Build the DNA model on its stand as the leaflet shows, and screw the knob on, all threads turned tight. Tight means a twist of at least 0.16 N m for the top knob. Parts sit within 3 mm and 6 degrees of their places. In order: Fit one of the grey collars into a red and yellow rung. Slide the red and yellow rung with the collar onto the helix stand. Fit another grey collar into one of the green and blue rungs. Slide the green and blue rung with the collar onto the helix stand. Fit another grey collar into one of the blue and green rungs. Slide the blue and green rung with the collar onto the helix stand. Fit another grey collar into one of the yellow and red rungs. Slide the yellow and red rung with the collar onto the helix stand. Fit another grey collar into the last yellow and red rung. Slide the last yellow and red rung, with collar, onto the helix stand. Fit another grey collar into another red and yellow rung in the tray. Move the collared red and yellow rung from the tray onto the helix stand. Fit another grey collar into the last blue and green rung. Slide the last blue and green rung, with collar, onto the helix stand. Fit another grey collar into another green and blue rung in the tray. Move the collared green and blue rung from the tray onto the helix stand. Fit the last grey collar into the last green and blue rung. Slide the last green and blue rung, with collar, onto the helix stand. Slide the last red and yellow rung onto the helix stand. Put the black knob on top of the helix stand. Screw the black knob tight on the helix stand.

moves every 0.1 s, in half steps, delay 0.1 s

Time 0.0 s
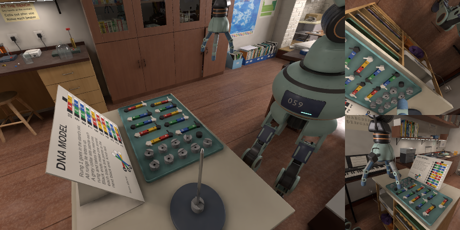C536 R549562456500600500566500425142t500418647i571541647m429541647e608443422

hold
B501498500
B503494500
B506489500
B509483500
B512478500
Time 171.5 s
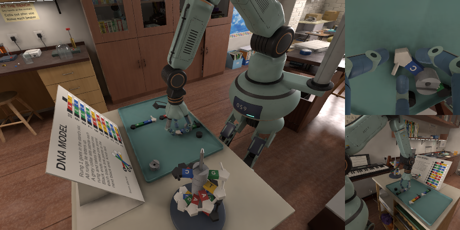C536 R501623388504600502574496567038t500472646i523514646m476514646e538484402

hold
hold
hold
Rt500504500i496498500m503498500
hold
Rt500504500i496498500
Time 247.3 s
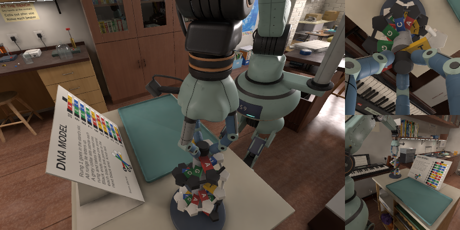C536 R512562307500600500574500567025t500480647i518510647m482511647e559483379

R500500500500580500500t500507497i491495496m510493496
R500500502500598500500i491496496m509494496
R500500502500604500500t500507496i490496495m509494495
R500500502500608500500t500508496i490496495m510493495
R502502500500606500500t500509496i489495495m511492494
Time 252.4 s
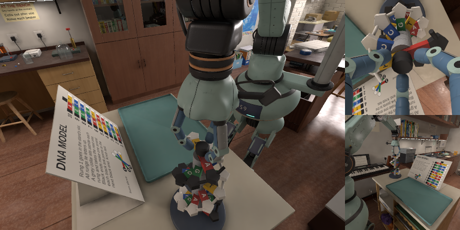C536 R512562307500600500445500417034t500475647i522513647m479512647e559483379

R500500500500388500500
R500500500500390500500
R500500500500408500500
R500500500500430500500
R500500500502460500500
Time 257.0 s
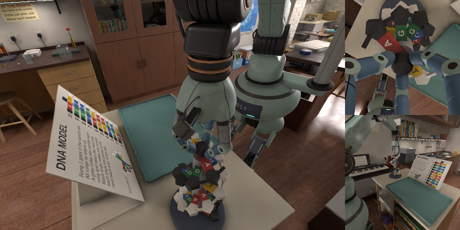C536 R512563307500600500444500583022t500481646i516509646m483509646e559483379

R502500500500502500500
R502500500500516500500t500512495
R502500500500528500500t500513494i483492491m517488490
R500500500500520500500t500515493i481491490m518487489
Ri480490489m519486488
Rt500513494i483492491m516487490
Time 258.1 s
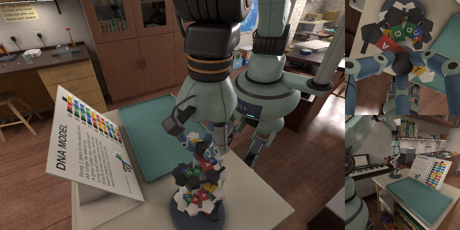C536 R512563307500600500459500591022t500481646i516509646m483509646e559483379

R500500500500508500500t500515493i481491490m519487489
Ri480490489m519486488
Rt500513494i483492491m517487490
R502500500500504500500t500511495i487494493m514489492
R502500500500516500500
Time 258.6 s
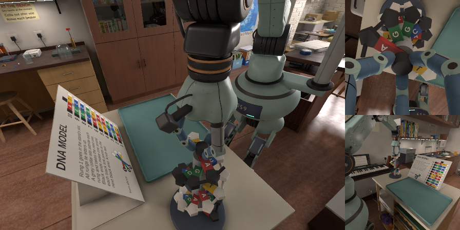C536 R512563307500600500469500595022t500481646i516509646m483509646e559483379

R502500500500526500500t500512495i485493493
R500500500500520500500t500513494i483492491m517488490
Rt500515493i481491490m518486489
Rt500513494i483492491m517487490
Rt500511495i486494493m514489492
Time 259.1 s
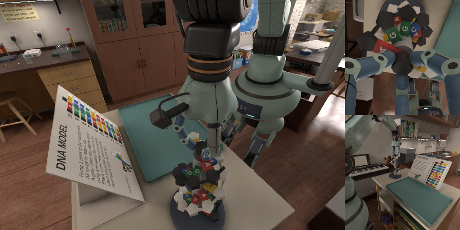C536 R512563307500600500483500599022t500481646i516509646m483509646e559483379

R502500500500502500500
R502500500500516500500
R500500500500528500500t500512495
R500500500500522500500t500514494i483492491m517488490
Rt500512495i486493493m515489492
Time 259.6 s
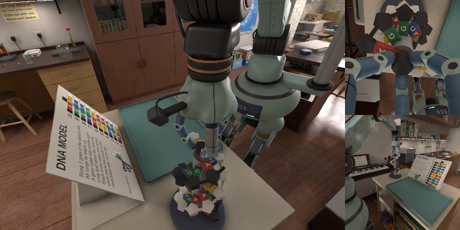C536 R512563307500600500494500600022t500481646i516509646m482509646e559483379

Rt500511495i487494493m514489492
hold
R502500500500502500500
R502500500500516500500
R500500500500526500500
R500500500500520500500t500513494i484493492m516488491
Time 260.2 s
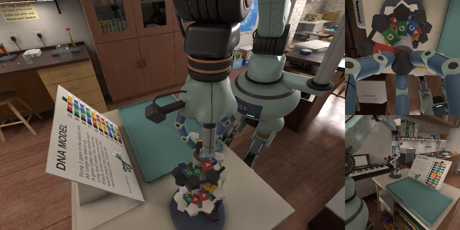C536 R512563307500600500502500600022t500481646i516509646m483509646e559483379

Rt500511495i487494494m514489492
hold
hold
R500500500500516500500
R500500500500528500500
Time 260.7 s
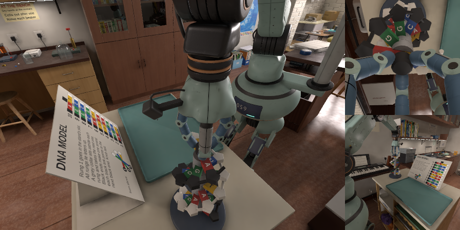C536 R512563307500600500511500599022t500481646i516509646m483509646e559483379

R500500500500520500500
hold
R500500500500502500500
hold
hold
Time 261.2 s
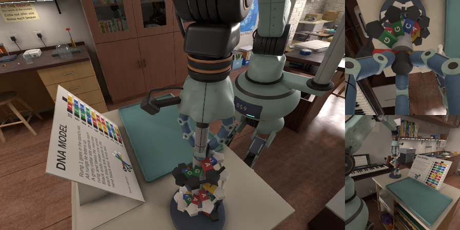C536 R512563307500600500525500597022t500481646i516509646m483509646e559483379

R500498500t500509496i490496495m511492494
R500498500500496500500t500503499i497498499m504497499
R500498500500472500500t500499500i501501500m499500500
R500498500500444500500t500497500i503501500m497501500
R502500500500418500500t500496500i504502500m497502500
R502500500500400502500
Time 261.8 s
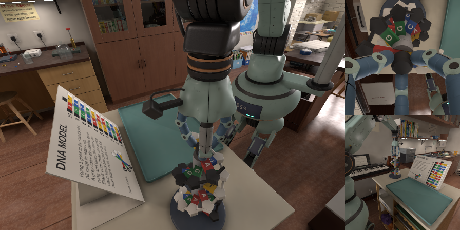C536 R512562307500600500503500600026t500479647i518511647m480510647e559483379

R500500500500394502500
R500498500502392500500m499501500
R500498500502392500500i501501500
R500500500500394500500
R500500500500410500500m500501500
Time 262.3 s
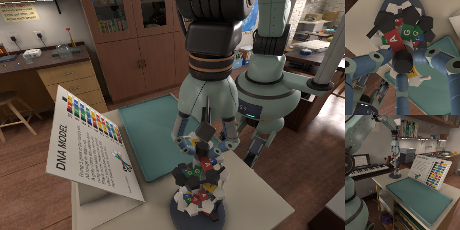C536 R512562307500600500418500557032t500476647i521512647m478512647e559483379

R500500500500430500500
R500500500500460500500
hold
hold
hold
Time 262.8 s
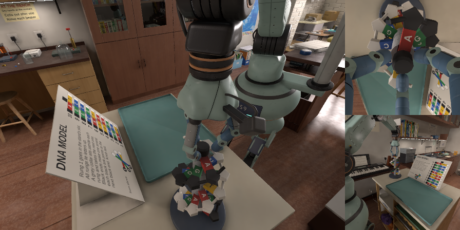C536 R512562307500600500400500508033t500476647i521513647m478512647e559483379

Rt500505500i496497500m505497500
R500502500
Rt500505500i495497500m505497500
R500502500500502500500t500501500i495497500m506497500
R500502500500518500500t500504499i495497498m505497498
R500502500500538498500t500510495i488493493m513493493
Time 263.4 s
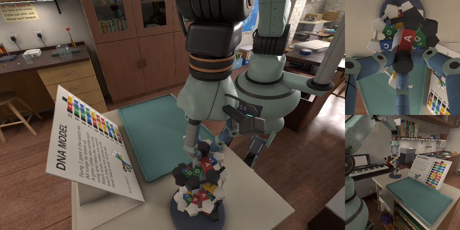C536 R512562307500600500400500508025t500480647i518510647m482510647e559483379

R500502498500556498500t500516492i481490488m519488488
R500500498500566500500t500517492i479489488m520487487
R500500500500562500500
R500500500500546500500
R500500500500526500500
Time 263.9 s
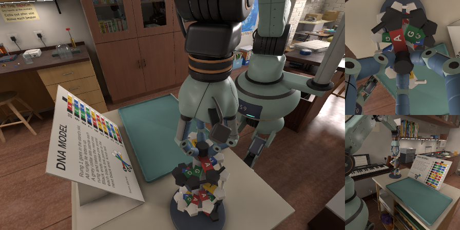C536 R512563307501600500417500555022t500481646i517509646m484510647e559483379

hold
hold
R500500500500514500500
R500500500500528500500
R500500500500522500500
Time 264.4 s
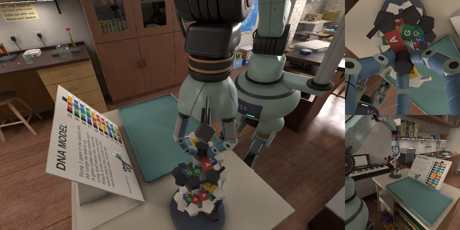C536 R512563307501600500426500568022t500481646i517509646m484510647e559483379

hold
hold
R500500500500516500500
R500500500500528500500
R500500500500520500500
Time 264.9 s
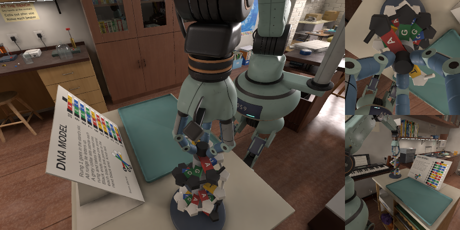C536 R512563307501600500435500576022t500481646i517509646m484510647e559483379

hold
hold
R500500500500516500500
R500500500500528500500
R500500500500520500500
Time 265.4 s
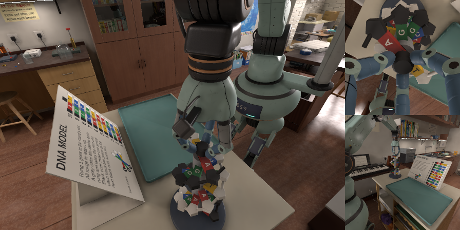C536 R512563307501600500448500586022t500481646i517509646m484510647e559483379

Ri479491489m519487488
hold
hold
R500500500500516500500
R500500500500530500500
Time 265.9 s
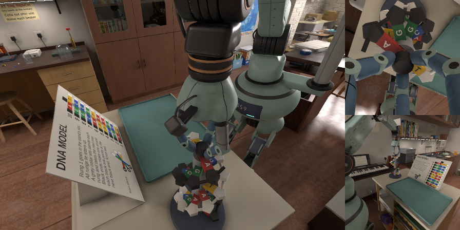C536 R512563307501600500456500590022t500481646i517510646m484509647e559483379

R500500500500522500500
hold
hold
R500500500500514500500
R500500500500528500500
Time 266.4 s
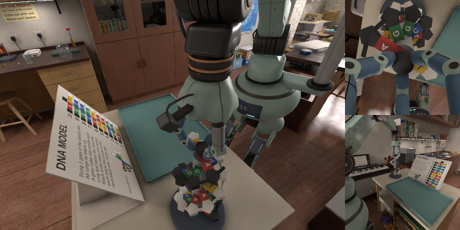C536 R512563307501600500470500595022t500481646i517510646m484509647e559483379

R500500500500522500500
hold
hold
R500500500500514500500
R500500500500528500500
